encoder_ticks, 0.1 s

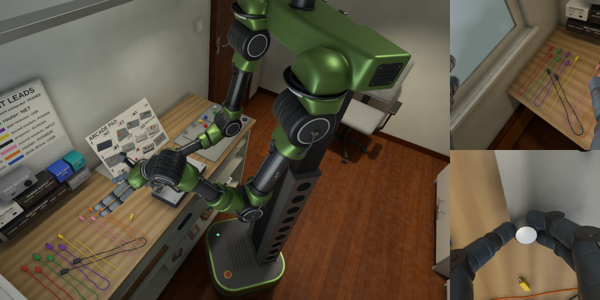R joints -13 3 73 -37 -57 -106, 498 -173 65, 0 4 -100, -71 70 3, 14, tips 0 -18 145, 12 9 146, -12 17 146. L joints 0 8 133 34 -98 69, 597 166 522, 85 5 -53, -16 -93 -34, 126, tips 0 75 145, 12 -75 147, -12 -74 146. Torso joints 825. Base. Camera 421 667 1184, -22 -66 -72, -97 24 7
1895,2077,2877,1623,1394,842,14,0,-18,145,12,9,146,-12,17,146,2047,2142,3559,2438,935,2831,126,0,75,145,12,-75,147,-12,-74,146,825,0,0,2048

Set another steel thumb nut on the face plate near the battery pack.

1890,2083,2870,1614,1370,873,0,0,-8,142,12,5,144,-12,8,142,2047,2142,3560,2438,935,2831,126,0,75,145,12,-74,147,-12,-74,146,825,0,0,2048
